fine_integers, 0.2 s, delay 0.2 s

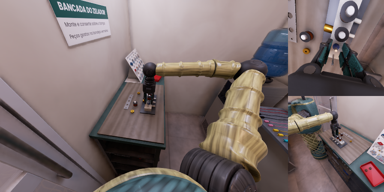R 546 -378 87, 0 1 -100, -68 -73 0, 32. Head -34 38. Camera 122 -50 544, 65 -44 -62, -56 -83 0
54565,-37769,8734,-29168,11528,20,3161,-5951,6620

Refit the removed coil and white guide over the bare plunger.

55207,-37072,12992,-29174,11518,36,4559,-5937,6622
